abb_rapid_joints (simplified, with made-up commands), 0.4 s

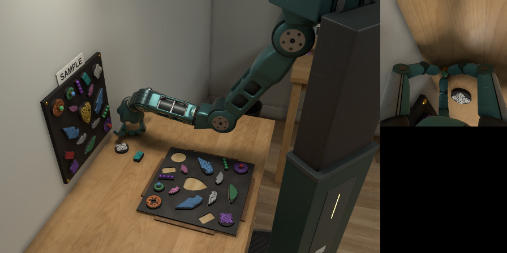R joints -41 24 75 -34 -55 -121, 532 321 8, 24 20 -95, -97 11 -22, 21, tips 0 -19 137, 16 9 137, -16 9 136. Torso joints 670. Base. Camera -556 720 906, 67 -42 -61, -54 -84 0
MoveAbsJ [-40.7,23.6,75.3,-34.1,-55.4,-121.2], v10, fine, tool0;
g_MoveTo 20.6;
Set_thumb [0.0,-18.7,136.8];
Set_index [16.2,9.3,136.6];
Set_middle [-16.0,9.2,136.3];
Set_torso [670.0];
Set_base [0.0,0.0,0.0];

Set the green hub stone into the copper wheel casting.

MoveAbsJ [-40.7,23.7,75.3,-34.1,-55.4,-121.2], v10, fine, tool0;
g_MoveTo 11.2;
Set_thumb [0.0,-13.7,136.8];
Set_index [12.2,6.3,136.6];
Set_middle [-12.0,7.2,136.3];
Set_base [0.3,0.0,0.0];
